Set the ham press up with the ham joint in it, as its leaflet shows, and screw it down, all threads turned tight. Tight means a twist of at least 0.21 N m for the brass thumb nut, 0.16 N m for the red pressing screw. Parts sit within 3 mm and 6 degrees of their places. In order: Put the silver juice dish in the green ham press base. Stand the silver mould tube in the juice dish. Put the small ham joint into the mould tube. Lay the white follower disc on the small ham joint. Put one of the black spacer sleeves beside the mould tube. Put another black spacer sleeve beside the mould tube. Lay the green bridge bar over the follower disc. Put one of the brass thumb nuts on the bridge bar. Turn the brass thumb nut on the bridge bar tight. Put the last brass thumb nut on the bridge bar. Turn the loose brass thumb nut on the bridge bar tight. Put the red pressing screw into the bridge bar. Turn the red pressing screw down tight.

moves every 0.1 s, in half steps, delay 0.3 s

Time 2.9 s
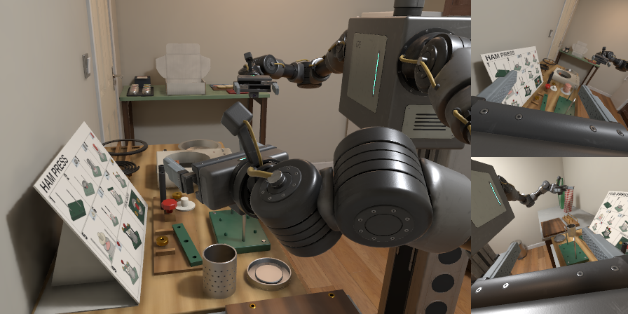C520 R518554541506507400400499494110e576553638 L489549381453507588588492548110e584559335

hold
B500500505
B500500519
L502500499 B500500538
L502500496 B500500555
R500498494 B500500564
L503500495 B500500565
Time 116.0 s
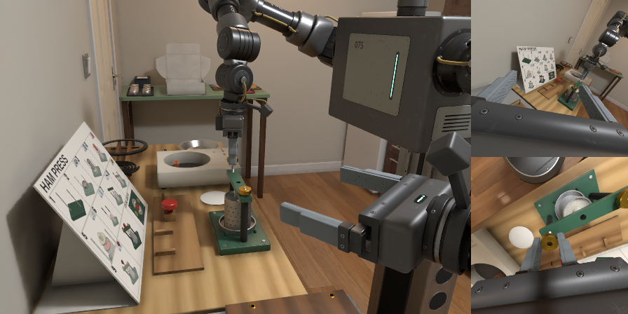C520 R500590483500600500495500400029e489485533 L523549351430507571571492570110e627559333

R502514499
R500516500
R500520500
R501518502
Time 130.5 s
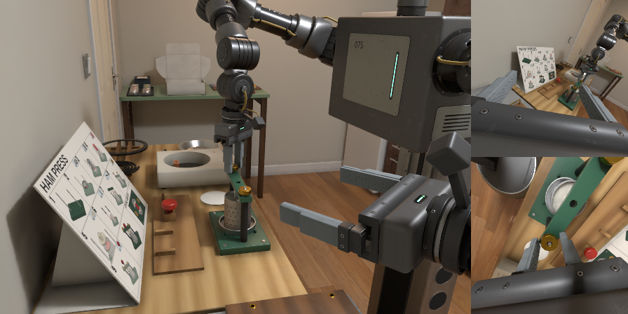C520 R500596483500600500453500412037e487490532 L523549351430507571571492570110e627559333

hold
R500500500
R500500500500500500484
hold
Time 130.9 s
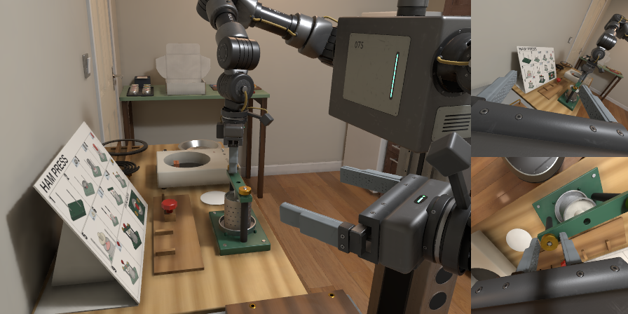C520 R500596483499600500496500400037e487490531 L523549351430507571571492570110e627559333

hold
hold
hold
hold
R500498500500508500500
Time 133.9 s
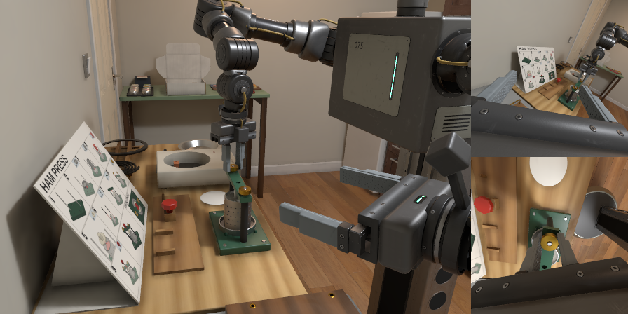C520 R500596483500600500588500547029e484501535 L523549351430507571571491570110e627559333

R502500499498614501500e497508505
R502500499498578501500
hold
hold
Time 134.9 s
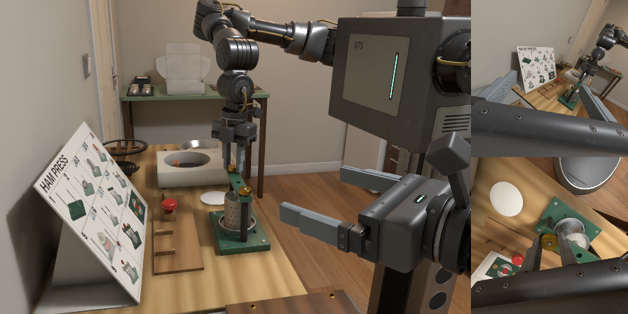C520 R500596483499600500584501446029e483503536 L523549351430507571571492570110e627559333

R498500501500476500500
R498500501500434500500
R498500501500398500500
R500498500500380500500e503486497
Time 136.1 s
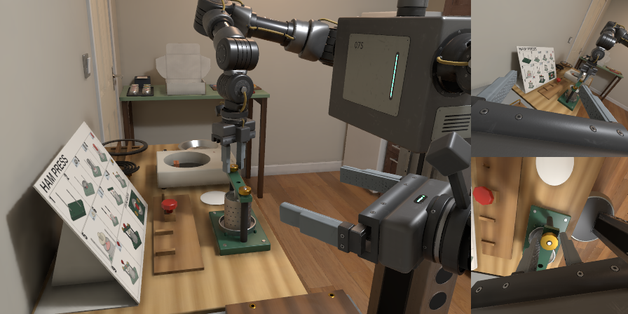C520 R500596483500600500569500572037e484499535 L523549351430507571571492570110e627559333

R500500500501378502500
R500498500501378502500
R500500500500378500500
R500500500500378500500e503488497
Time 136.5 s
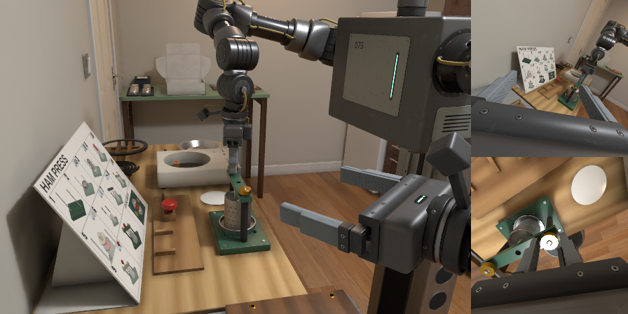C520 R500596483500600500497500600037e484498535 L523549351430507571571492570110e627559333

R498500501500378500500
R500500500500378500500
R500500500502378499500
R500500500500378500500e506486492
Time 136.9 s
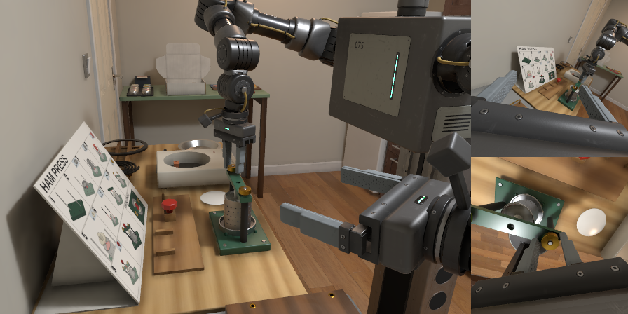C520 R500596483499600500419500559037e485495533 L523549351430507571571492570110e627559333

R500500500500380500500
R501500502500378500500
R501498502500378500500
R500500503500378500500
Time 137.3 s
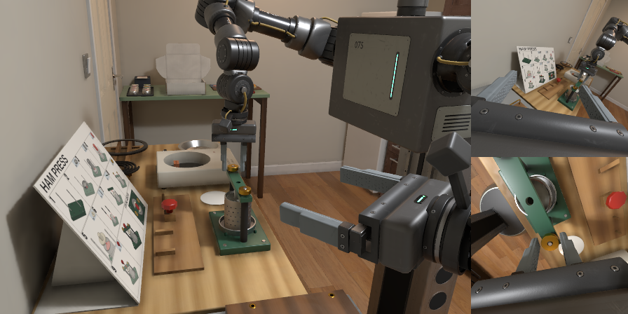C520 R500596483500600500402500482037e486493532 L523549351430507571571491570110e627559333

R498500501500378500500e508484491
R500500500500378500500
R500498500500402500500
R502500499500444500500
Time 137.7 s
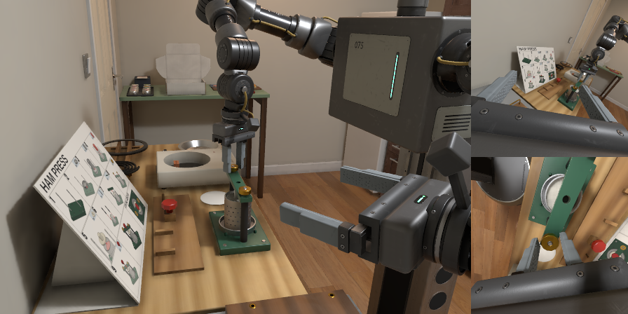C520 R500596483500600500445500417037e487491532 L523549351430507571571492570110e627559333

R500500500
hold
hold
R501500502500500500484
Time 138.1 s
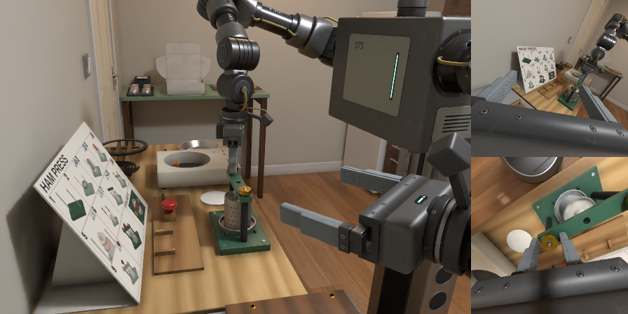C520 R500596483500600500496500400037e488489531 L523549351430507571571492570110e627559333

hold
hold
hold
hold
hold
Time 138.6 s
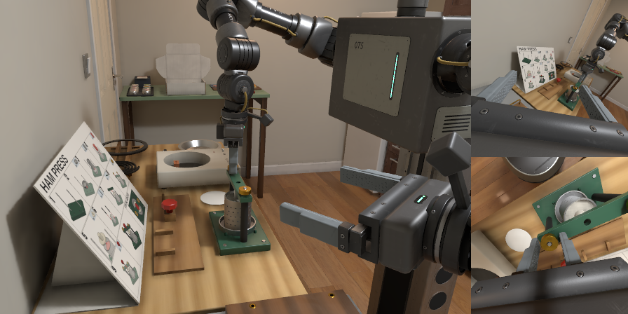C520 R500596483499600500496500400029e488489531 L523549351430507571571492570110e627559333

R500500500500524500500
R500500500500568500500
R500500500500604500500
R500500500500618500500e495510504
R498500501500622500490
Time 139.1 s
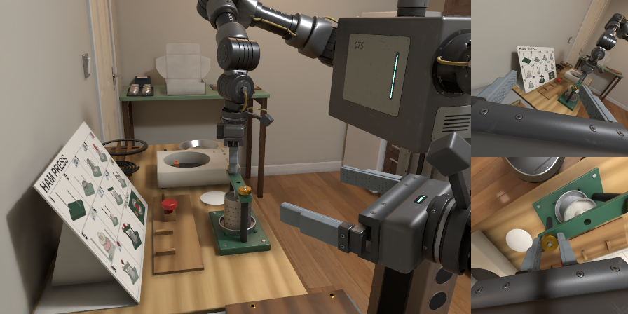C520 R500596483499600500487500401029e487490531 L523549351430507571571492570110e627559333

R498500501500622500500
R500500503500622500500e497510505
R501500502500622500500
R501500502500622500500
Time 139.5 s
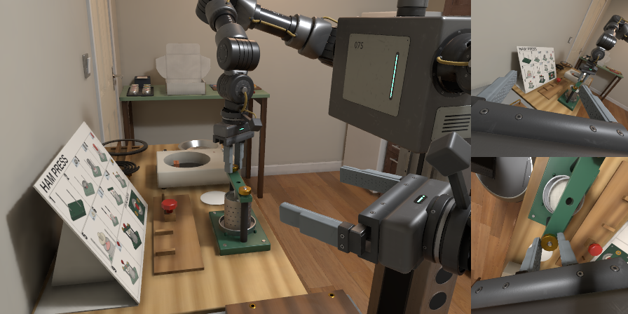C520 R500596483499600500421500439029e486492532 L523549351430507571571492570110e627559333

R501500502498622501500
R501500502498622501500e497508505
R503500503498622501500
R503500503500622500500
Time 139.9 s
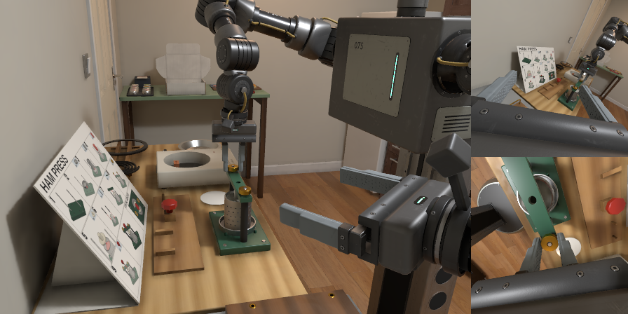C520 R500596483500600500400500504028e486494533 L523549351430507571571491570110e627559333

R504500502500620500500
R504500502500620500500e495510504
R504500502499622498500
R504500502499624498500e498504504
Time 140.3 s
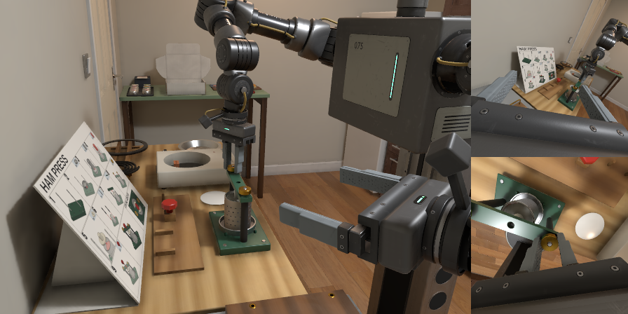C520 R499596483499600500434499575028e485496534 L523549351430507571571491570110e627559333

R504500499499622498500
R504500499499620498500
R504500499499622498500
R504500499498622501500
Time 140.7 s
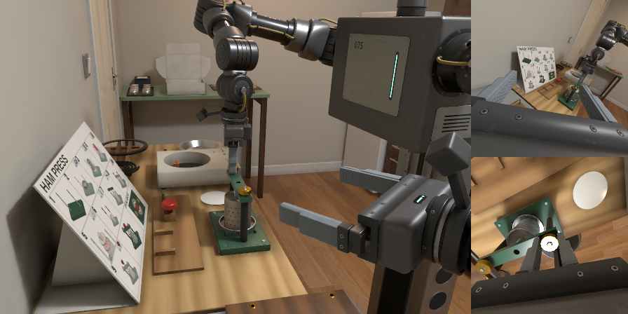C520 R499596483499600500518500598028e484498535 L523549351430507571571492570110e627559333

R504500499498622501500e498508501
R503500497497620500500
R503500497497622500500
R503500497497622500500
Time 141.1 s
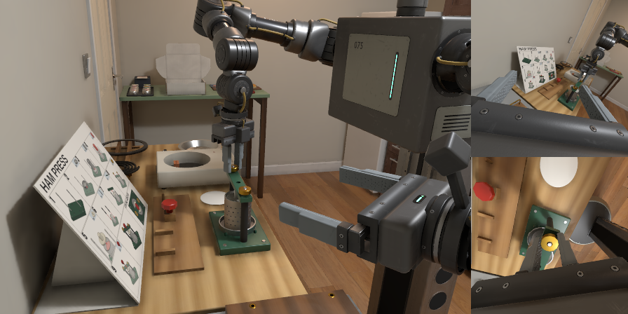C520 R499596483499600501578500563028e484501535 L523549351430507571571491570110e627559333

R503500497497622500500e498512501
R502500499498596501500
R500500497500554500500
R500500497500520500500
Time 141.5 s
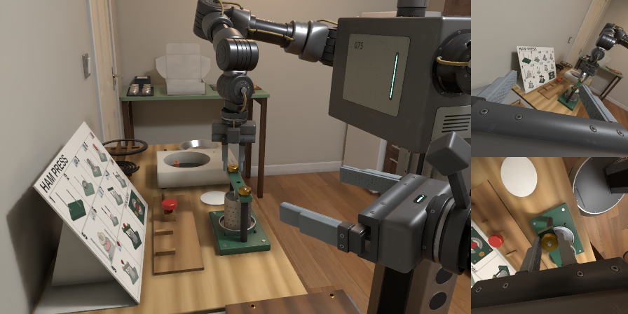C520 R500596484499600500597501477028e483503536 L523549351430507571571492570110e627559333

hold
hold
R500500497500498500510
R500500497500498500509
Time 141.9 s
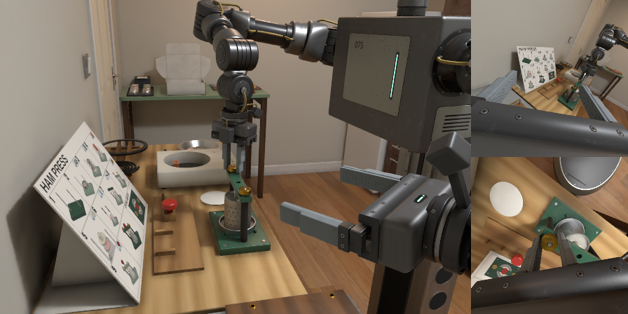C520 R500596483500600501584501446028e483504536 L523549351430507571571492570110e627559333

hold
hold
R500500500500492500500
R501500502500454500500
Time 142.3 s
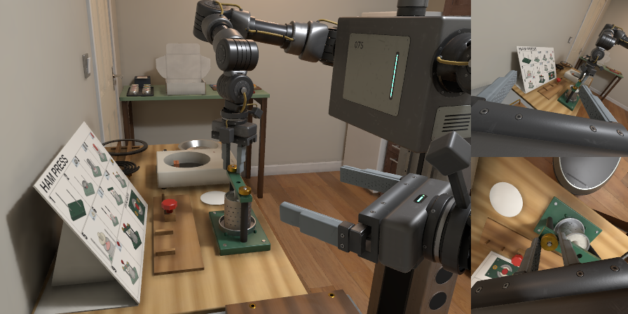C520 R500596483500600501584501446037e483504536 L523549351430507571571492570110e627559333

R500500503500412500500
R500500500500386500500e501484502
R500498500500378500500
R500498500500378500500
